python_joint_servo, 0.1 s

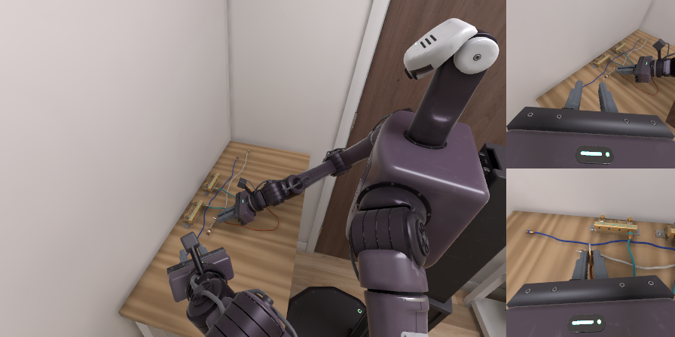R joints 33 19 -69 106 4 -59 -134, 512 115 64, 72 41 -56, 49 -87 -1, 10. L joints -36 50 65 130 -71 14 -113, 416 351 237, 71 -50 -50, -57 -82 0, 28. Torso joints 727. Base. Camera 153 578 730, 37 -70 -61, -87 -49 3
right.servo_j([0.573, 0.335, -1.204, 1.849, 0.076, -1.026, -2.337])
right.gripper.move(0.010)
left.servo_j([-0.636, 0.867, 1.134, 2.268, -1.235, 0.246, -1.967])
left.gripper.move(0.028)
torso.move(0.727)
base.move(0.000, 0.000, 0.000)

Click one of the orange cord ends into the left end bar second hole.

right.servo_j([0.637, 0.325, -1.264, 1.801, 0.230, -1.108, -2.315])
right.gripper.move(0.000)
